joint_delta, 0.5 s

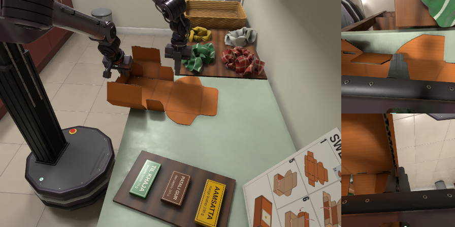R joints 101 21 -126 109 -29 1 86, 401 52 49, 1 46 -89, -100 1 -1, 3. L joints 94 12 -122 53 -61 26 46, 624 120 43, 0 -11 -99, 100 -1 0, 0. Torso joints 734. Base. Camera 753 -792 641, -12 72 -68, 98 18 1

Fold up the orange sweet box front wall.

R498502499495501509497497 L498493497489499505498501 B533443529
